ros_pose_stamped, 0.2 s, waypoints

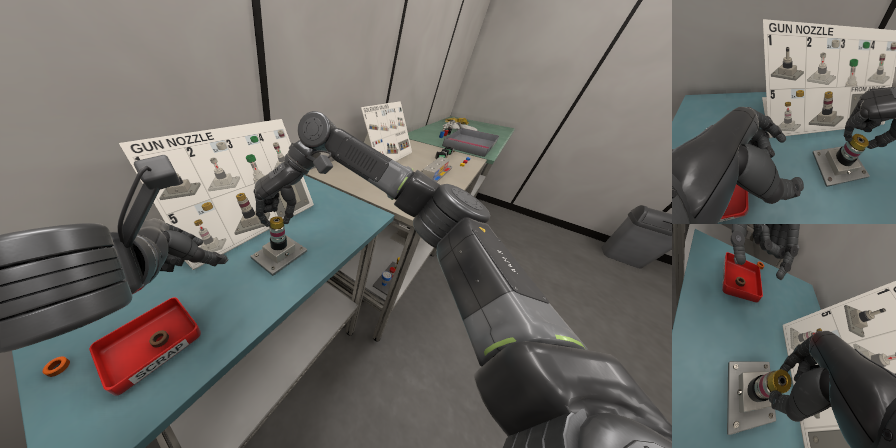R 590 -159 114, 0 -1 -100, 18 98 -1, 14, tips 15 26 124, 15 68 125, 7 43 71, -10 40 63, -21 39 57. L 497 -11 157, 30 -60 -74, -89 -45 0, 35, tips 15 -12 124, 15 -81 126, 7 -43 74, -10 -40 66, -22 -40 59. Base. Camera 153 -45 436, 68 -44 -59, -49 -87 8
right_pose: {position: {x: 0.5901, y: -0.1589, z: 0.1141}, orientation: {x: -0.092, y: -0.996, z: 0.005, w: 0.001}}
right_gripper: {position: 0.0144}
right_thumb: {thumb_x: 0.0148, thumb_y: 0.0260, thumb_z: 0.1238}
right_index: {index_x: 0.0147, index_y: 0.0675, index_z: 0.1252}
right_middle: {middle_x: 0.0067, middle_y: 0.0433, middle_z: 0.0710}
right_ring: {ring_x: -0.0096, ring_y: 0.0397, ring_z: 0.0628}
right_little: {little_x: -0.0208, little_y: 0.0389, little_z: 0.0568}
left_pose: {position: {x: 0.4971, y: -0.0110, z: 0.1572}, orientation: {x: 0.795, y: -0.489, z: 0.305, w: 0.187}}
left_gripper: {position: 0.0354}
left_thumb: {thumb_x: 0.0153, thumb_y: -0.0117, thumb_z: 0.1242}
left_index: {index_x: 0.0152, index_y: -0.0810, index_z: 0.1256}
left_middle: {middle_x: 0.0066, middle_y: -0.0432, middle_z: 0.0743}
left_ring: {ring_x: -0.0097, ring_y: -0.0403, ring_z: 0.0658}
left_little: {little_x: -0.0217, little_y: -0.0396, little_z: 0.0591}
base: {forward: 0.0000, left: 0.0000, turn_left: 0.000}

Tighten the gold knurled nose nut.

right_pose: {position: {x: 0.5898, y: -0.1601, z: 0.1149}, orientation: {x: -0.335, y: -0.942, z: 0.002, w: -0.003}}
right_gripper: {position: 0.0001}
right_thumb: {thumb_x: 0.0158, thumb_y: 0.0390, thumb_z: 0.1208}
right_index: {index_x: 0.0167, index_y: 0.0535, index_z: 0.1212}
right_middle: {middle_x: 0.0066, middle_y: 0.0433, middle_z: 0.0687}
right_ring: {ring_x: -0.0097, ring_y: 0.0398, ring_z: 0.0604}
right_little: {little_x: -0.0202, little_y: 0.0399, little_z: 0.0543}
left_pose: {position: {x: 0.4968, y: -0.0116, z: 0.1572}, orientation: {x: 0.795, y: -0.489, z: 0.305, w: 0.188}}
left_gripper: {position: 0.0356}
left_thumb: {thumb_x: 0.0154, thumb_y: -0.0113, thumb_z: 0.1242}
left_index: {index_x: 0.0153, index_y: -0.0808, index_z: 0.1256}
left_middle: {middle_x: 0.0066, middle_y: -0.0436, middle_z: 0.0738}
left_ring: {ring_x: -0.0097, ring_y: -0.0403, ring_z: 0.0651}
left_little: {little_x: -0.0216, little_y: -0.0396, little_z: 0.0591}
base: {forward: 0.0002, left: 0.0000, turn_left: 0.000}
